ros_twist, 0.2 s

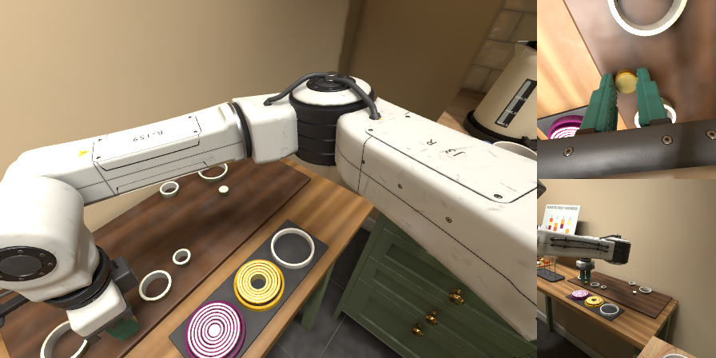R 751 224 37, 0 0 -100, 100 4 0, 24. Base. Camera 507 143 461, 56 -45 -69, -63 -78 0

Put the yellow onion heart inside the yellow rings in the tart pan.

twist: {linear: {x: -0.004, y: -0.009, z: 0.072}, angular: {x: 0.00, y: 0.00, z: 0.00}}
gripper: {position: 0.022}
cmd_vel: {linear: {x: 0.000, y: 0.000}, angular: {z: 0.00}}
